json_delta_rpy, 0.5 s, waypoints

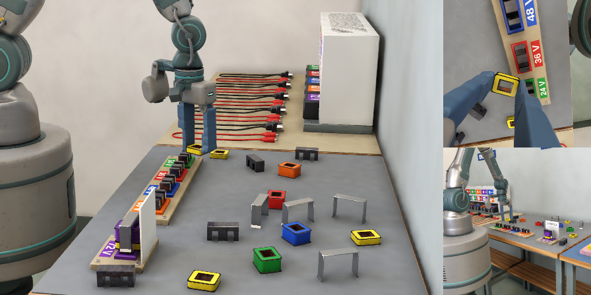R 431 -74 72, 1 0 -100, -60 80 0, 43. Camera 152 -1392 481, 25 92 -29, 97 -26 0

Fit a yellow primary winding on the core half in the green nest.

{"arm": {"position": {"x": -15.2, "y": 40.2, "z": -5.0}, "rotation": {"roll": -0.2, "pitch": 0.0, "yaw": 21.7}, "grip": 0.40}}
